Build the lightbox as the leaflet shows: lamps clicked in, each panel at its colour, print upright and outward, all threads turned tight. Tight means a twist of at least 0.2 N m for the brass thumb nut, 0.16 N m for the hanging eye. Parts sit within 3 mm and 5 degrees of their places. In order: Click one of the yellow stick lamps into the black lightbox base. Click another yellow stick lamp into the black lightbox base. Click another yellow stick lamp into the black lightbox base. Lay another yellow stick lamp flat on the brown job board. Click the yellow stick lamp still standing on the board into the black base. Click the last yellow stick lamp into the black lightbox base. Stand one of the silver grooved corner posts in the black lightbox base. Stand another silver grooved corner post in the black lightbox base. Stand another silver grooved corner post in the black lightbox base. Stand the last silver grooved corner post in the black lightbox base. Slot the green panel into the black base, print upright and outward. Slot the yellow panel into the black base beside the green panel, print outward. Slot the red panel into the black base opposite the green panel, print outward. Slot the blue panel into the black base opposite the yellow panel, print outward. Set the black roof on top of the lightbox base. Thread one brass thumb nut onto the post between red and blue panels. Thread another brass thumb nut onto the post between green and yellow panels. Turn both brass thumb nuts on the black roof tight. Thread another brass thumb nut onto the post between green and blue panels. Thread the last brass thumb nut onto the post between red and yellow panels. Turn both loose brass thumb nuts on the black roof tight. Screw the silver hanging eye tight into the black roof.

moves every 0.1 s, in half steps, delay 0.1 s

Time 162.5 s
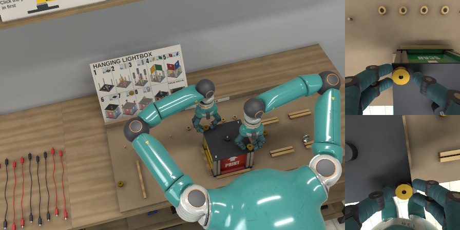C551 R551845486501600501594499533029t500477645i512522647m488522647e620790514 L509845513501600501593499538029t500523645i512477647m488478647e446794473

R502500497500386500500 L499500502500382500500e504478493
R501500498500384500500 L499500502500382500500
R501500498500384500500e492526509 L497498501500382500500
R501502498501386498500 L497500501500384500500
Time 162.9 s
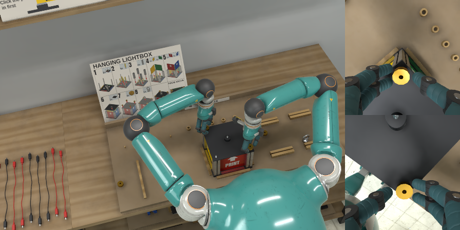C551 R551845486500600501537499593029t500477645i512522647m488522647e619797516 L509845514501600501530499595029t500523645i512477647m488478647e446789472

R503500499500388500500 L497500501500384500500
R503500499498386499500 L498502499500382500500e507478492
R502500501500386500500e491526507 L498500499500384500500
R502500501500386500500e499508502 L498498499500384500500
